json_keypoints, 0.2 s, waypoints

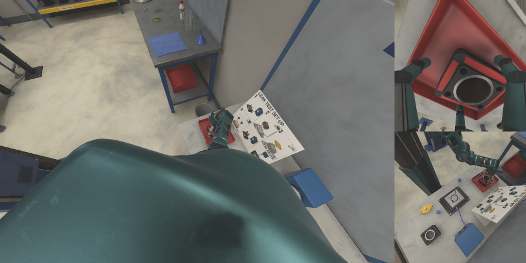R 523 157 47, -2 -2 -100, -51 -86 3, 139, tips 0 -72 152, 70 40 153, -69 40 153. Base. Camera 82 33 903, 36 23 -90, 53 -85 0
{"arm": {"points": [525.4, 159.4, 166.7, 563.2, 225.3, 44.6, 482.1, 89.0, 49.0], "thumb": [0.0, -72.0, 152.4], "index": [69.8, 40.3, 152.6], "middle": [-69.5, 40.1, 152.7]}, "base": [0.0, 0.0, 0.000]}

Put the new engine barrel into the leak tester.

{"arm": {"points": [525.3, 159.4, 172.7, 560.8, 221.2, 50.8, 484.5, 93.0, 54.8], "thumb": [0.0, -71.8, 152.5], "index": [63.3, 36.3, 152.6], "middle": [-63.0, 36.1, 152.7]}}
